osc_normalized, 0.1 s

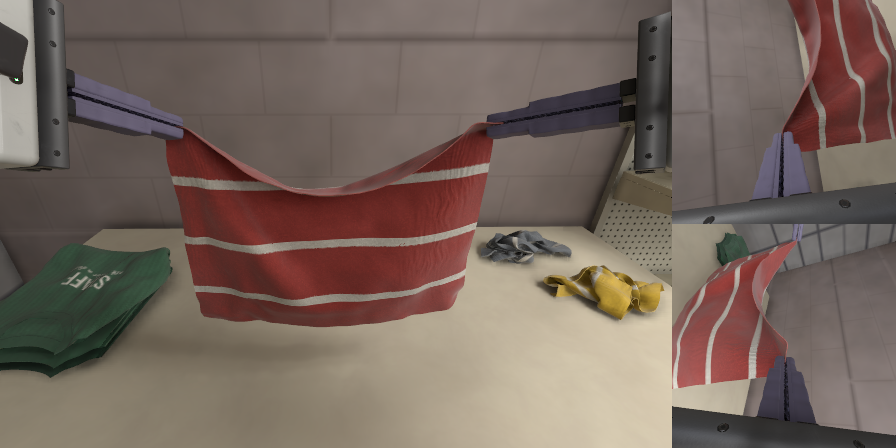R 555 -193 1284, 63 72 -29, 42 0 91, 2. L 548 195 1284, 86 -33 -39, -42 -1 -91, 2. Base. Head 0 27. Camera 161 0 1354, 89 0 -45, 0 -100 0

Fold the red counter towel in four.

[0.000, 0.000, 0.000, 0.000, 0.000, 0.000, 0.94, 0.000, 0.000, 0.000, 0.000, 0.000, 0.000, 0.94, 0.000, 0.000, 0.000, 0.000, 0.000]
